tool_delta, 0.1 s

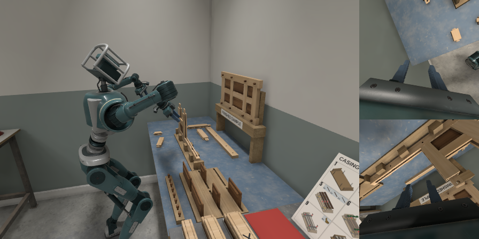R -24 437 1278, 63 75 22, 1 -28 96, 38. L -308 403 1747, 32 90 28, -40 40 -82, 50. Base. Camera 692, -1 33 94, 100 3 0

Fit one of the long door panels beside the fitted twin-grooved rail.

R497458502501509517500 L500500500500500500500 B500500500
